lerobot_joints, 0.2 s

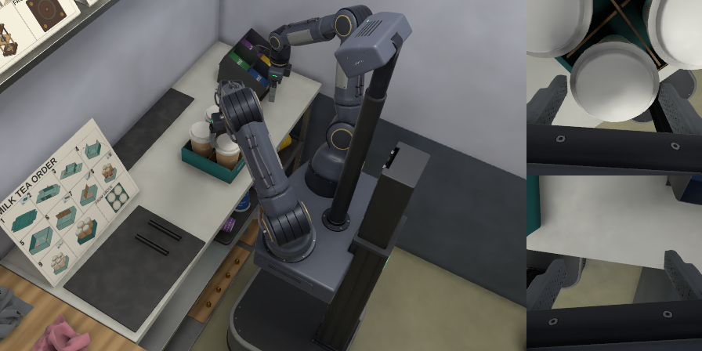R joints -7 15 -30 108 -14 51 -29, 388 -362 166, 0 0 -100, 27 -96 0, 101. L joints -37 47 4 93 -22 55 10, 406 -70 143, 0 0 -100, -70 -71 0, 95. Torso joints 523. Base. Camera -220 1073 1564, 25 -59 -77, -87 -48 9
{"right_j1.pos": -6.7, "right_j2.pos": 15.1, "right_j3.pos": -29.7, "right_j4.pos": 108.4, "right_j5.pos": -14.3, "right_j6.pos": 51.5, "right_j7.pos": -29.0, "right_grip.pos": 92, "left_j1.pos": -37.2, "left_j2.pos": 46.6, "left_j3.pos": 3.6, "left_j4.pos": 93.1, "left_j5.pos": -21.9, "left_j6.pos": 55.5, "left_j7.pos": 10.2, "left_grip.pos": 86, "t1.pos": 522.7, "forward.pos": 0.0, "left.pos": 0.0, "turn_left.pos": 0.0}

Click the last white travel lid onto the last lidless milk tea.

{"right_j1.pos": -6.7, "right_j2.pos": 15.2, "right_j3.pos": -29.7, "right_j4.pos": 108.4, "right_j5.pos": -14.3, "right_j6.pos": 51.4, "right_j7.pos": -29.0, "right_grip.pos": 92, "left_j1.pos": -37.3, "left_j2.pos": 45.3, "left_j3.pos": 3.9, "left_j4.pos": 92.7, "left_j5.pos": -21.5, "left_j6.pos": 57.1, "left_j7.pos": 9.9, "left_grip.pos": 86, "t1.pos": 523.1, "forward.pos": -0.1, "left.pos": -0.2, "turn_left.pos": 0.0}
